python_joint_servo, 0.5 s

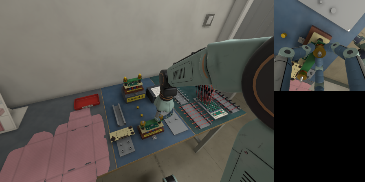R joints 10 -1 121 3 49 168, 351 -61 110, 1 0 -100, -100 0 -1, 21, tips 0 -18 146, 16 10 146, -17 9 146. Torso joints 153. Base. Camera 61 182 611, 70 -26 -66, -34 -94 0
arm.servo_j([0.179, -0.010, 2.103, 0.055, 0.847, 2.932])
arm.gripper.move(0.021)
arm.move_thumb(0.000, -0.018, 0.146)
arm.move_index(0.016, 0.010, 0.146)
arm.move_middle(-0.017, 0.009, 0.146)
torso.move(0.153)
base.move(0.000, 0.000, 0.000)

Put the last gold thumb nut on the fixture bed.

arm.servo_j([0.176, -0.011, 2.103, 0.046, 0.849, 2.587])
arm.gripper.move(0.030)
arm.move_thumb(0.000, -0.023, 0.147)
arm.move_index(0.020, 0.012, 0.146)
arm.move_middle(-0.020, 0.011, 0.146)
